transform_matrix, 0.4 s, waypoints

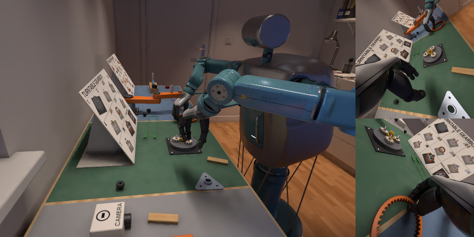R 457 -203 16, 0 0 -100, 88 47 0, 10, tips 15 33 124, 24 59 126, 7 57 126. L 502 250 133, -1 0 -100, -50 87 0, 42, tips 15 -19 124, 24 -75 125, 6 -75 125. Base. Camera 658 799 440, -17 -91 -38, -99 17 5
right matrix: -0.466 0.885 0.002 0.457 0.885 0.466 0.001 -0.203 0.000 0.002 -1.000 0.016; gripper: 0.010; thumb: 0.015 0.033 0.124; index: 0.024 0.059 0.126; middle: 0.007 0.057 0.126
left matrix: -0.867 -0.498 -0.006 0.502 -0.498 0.867 0.000 0.250 0.005 0.003 -1.000 0.133; gripper: 0.042; thumb: 0.015 -0.019 0.124; index: 0.024 -0.075 0.125; middle: 0.006 -0.075 0.125
base: 0.000 0.000 0.000

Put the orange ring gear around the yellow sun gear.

right matrix: -0.469 0.883 0.002 0.457 0.883 0.469 0.001 -0.203 0.000 0.002 -1.000 0.016; gripper: 0.000; thumb: 0.015 0.038 0.123; index: 0.023 0.052 0.125; middle: 0.006 0.053 0.124
left matrix: -0.869 -0.495 -0.005 0.503 -0.495 0.869 0.001 0.250 0.004 0.003 -1.000 0.132; thumb: 0.016 -0.018 0.124; index: 0.025 -0.076 0.125
